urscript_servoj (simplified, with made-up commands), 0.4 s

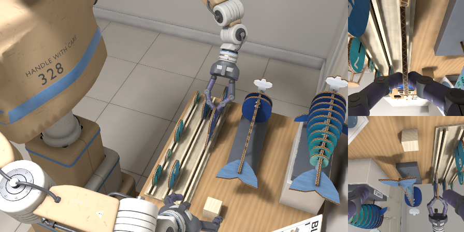R joints 80 25 -74 42 -70 29 -63, 543 -160 208, 11 74 -67, -99 15 1, 89, tips 0 -53 146, 0 53 146. L joints 89 50 -115 81 -34 35 -43, 446 248 135, 5 -67 -74, 100 8 0, 1, tips 0 8 145, 0 -9 146. Torso joints 565. Base. Camera 678 -601 1007, -28 63 -73, 91 41 0
right: servoj([1.4040, 0.4412, -1.2964, 0.7249, -1.2295, 0.5144, -1.1052])
right: rq_move(74)
right: set_thumb([0.000, -0.053, 0.146])
right: set_index([0.000, 0.053, 0.146])
left: servoj([1.5532, 0.8698, -2.0146, 1.4116, -0.5951, 0.6114, -0.7540])
left: rq_move(254)
left: set_thumb([0.000, 0.008, 0.145])
left: set_index([0.000, -0.009, 0.146])
set_torso([0.565])
set_base([0.000, 0.000, 0.0000])

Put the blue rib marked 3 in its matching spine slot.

right: servoj([1.4047, 0.4401, -1.2980, 0.7225, -1.2294, 0.5156, -1.1057])
right: set_thumb([0.000, -0.054, 0.146])
left: servoj([1.6730, 1.0607, -1.9071, 1.7463, -0.6532, 0.3508, -0.4236])
left: rq_move(255)
left: set_thumb([0.000, -0.004, 0.140])
left: set_index([0.000, 0.008, 0.137])
set_base([0.000, 0.000, -0.0002])
